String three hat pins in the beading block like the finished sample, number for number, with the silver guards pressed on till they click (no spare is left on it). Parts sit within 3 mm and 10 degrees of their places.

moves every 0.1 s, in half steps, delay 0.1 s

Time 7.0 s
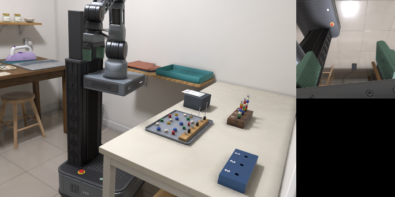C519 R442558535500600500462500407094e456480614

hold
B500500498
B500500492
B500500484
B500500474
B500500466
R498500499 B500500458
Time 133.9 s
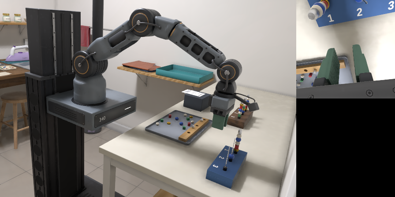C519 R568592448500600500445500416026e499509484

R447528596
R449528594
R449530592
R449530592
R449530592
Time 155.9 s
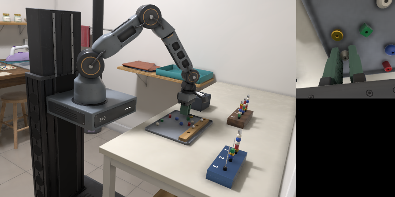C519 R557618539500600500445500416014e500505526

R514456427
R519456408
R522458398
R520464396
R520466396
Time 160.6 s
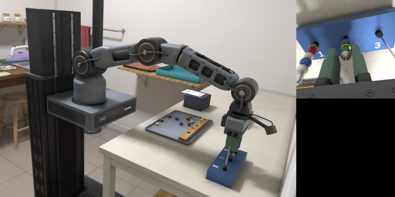C519 R578603429500600500445500416023e508534473

R500474500
R500452502
R497442506
R494450515500500500497
R484470542500500500497
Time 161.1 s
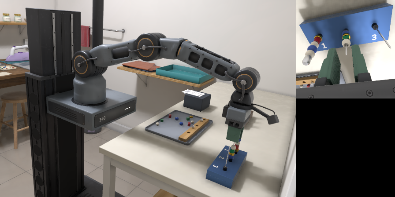C519 R577594430500600500445500416023e507530474

R472486571
R461500594
R458510603
R455516607
R455520607
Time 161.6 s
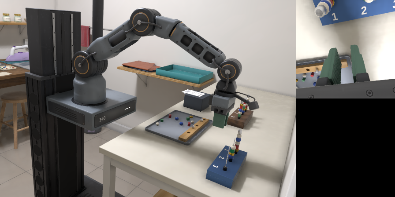C519 R569592451500600500445500416020e500510484

R455522607
R456524605
R456524605
R456526605
R458526603
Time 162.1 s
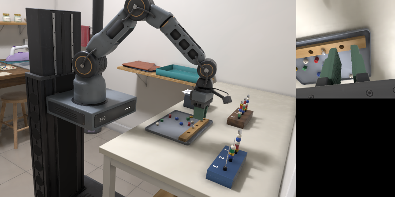C519 R558598479500600500445500416020e493498497

R458528603
R458528603
R458530603
R458532603
R458534601
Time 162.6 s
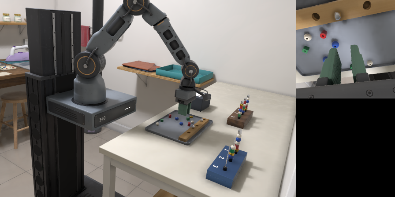C519 R547605506500600500445500416020e489494509

R460536600
R463536594
R470534575
R479530552
R490520527
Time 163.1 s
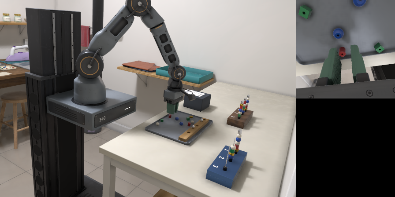C519 R538614529500600500445500416020e490494520

hold
hold
hold
hold
R503502496
R507506495
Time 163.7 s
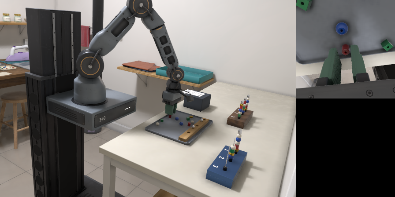C519 R537616531500600500445500416020e491495522

R506516497
R502522498
R500520500
R500514500
R500510500
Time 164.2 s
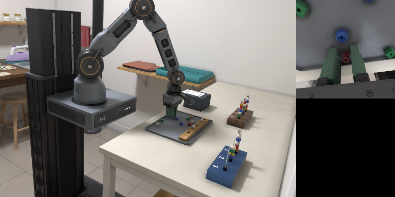C519 R538620530500600500445500416020e494498522

hold
R500502500
R500500500500500500488
hold
hold
hold
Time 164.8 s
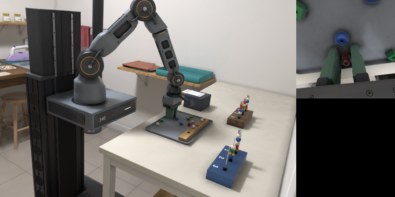C519 R538621530500600500445500416020e495499522

hold
hold
R500496500
R500480500500500500496
R501464496
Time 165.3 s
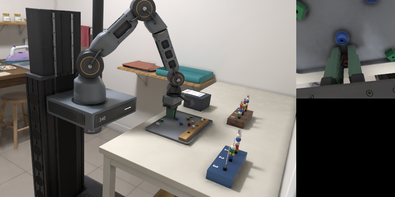C519 R538621530500600500445500416012e495498522

R509458479
R518462458
R527466433
R534464416
R539466404
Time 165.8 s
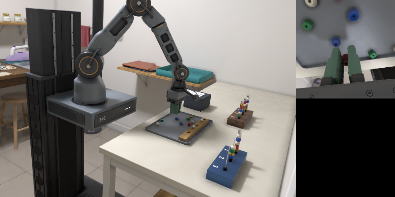C519 R542611520500600501445500416012e490494517

R540468400
R540470400
R539470402
R541472403
R542472401
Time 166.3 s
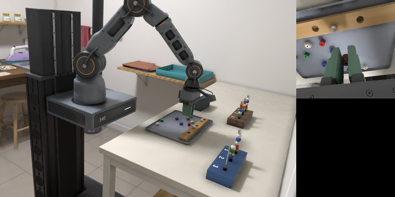C519 R552603495500600501445500416012e491495506

R540472398
R540474400
R539476402
R542476401
R542476401
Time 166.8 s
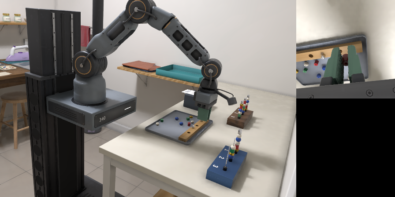C519 R563596468500600500445500416012e495500495

R540478400
R540480400
R540480398
R542484401
R541488407
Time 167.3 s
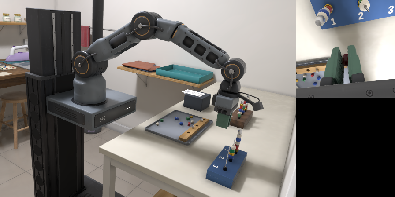C519 R573590442499600500445500416012e501513482

R533496424
R523502447
R512502473
R505502491
hold
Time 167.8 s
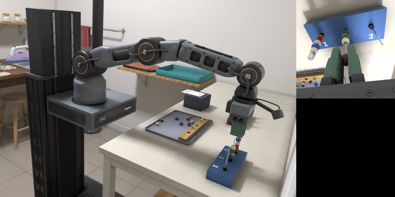C519 R579590428500600500445500416012e508534473

hold
hold
R500502502
R500508502
R502512502
R502512500
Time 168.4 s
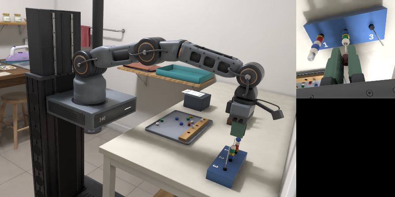C519 R579591428500600500445500416012e508534473

R500512500
R500512500
R500512500
R500510500
hold
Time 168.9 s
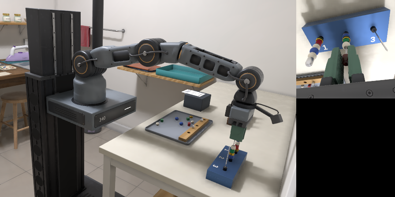C519 R579594428500600500445500416012e508535473

hold
hold
R500518500
R500532500500500500510
R500528500500500500508
R500510500
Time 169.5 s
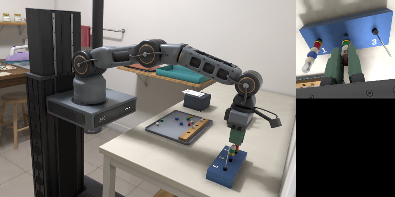C519 R579598428500600500445500416012e508536473

hold
hold
hold
R500496500
R500478500
